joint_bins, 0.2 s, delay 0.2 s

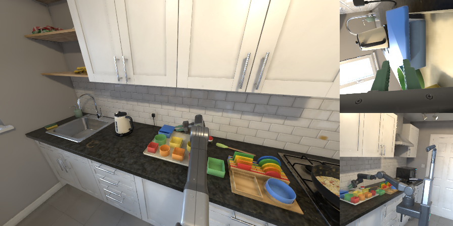R joints -1 80 14 72 86 1, 835 211 118, 2 95 -30, -6 -30 -95, 22. Torso joints 524. Base. Camera -78 25 691, 88 25 -40, 27 -96 0

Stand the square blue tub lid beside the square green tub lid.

125 132 125 128 125 128 51 128 128 128 128
